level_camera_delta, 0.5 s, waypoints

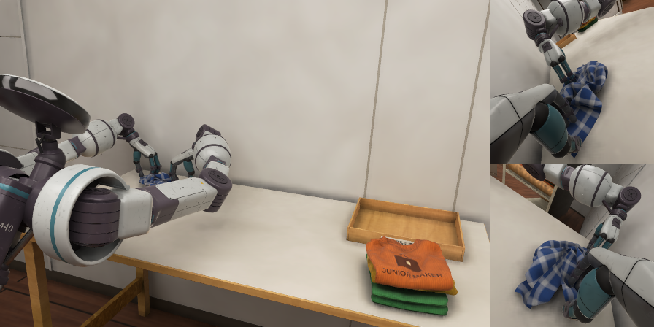R -260 666 1836, -1 100 1, -91 -1 41, 37, tips 21 27 154, 30 85 154, 6 84 154. L -440 666 1946, 2 100 0, -96 2 28, 29, tips 21 -32 153, 30 -81 155, 6 -81 154. Base. Camera 1487, 1 30 96, 100 -3 0

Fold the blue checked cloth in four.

R495507503499500501466t502524495i499487497m500492498 L502506501499500499471t502479495i500513496m500505497 B500500500
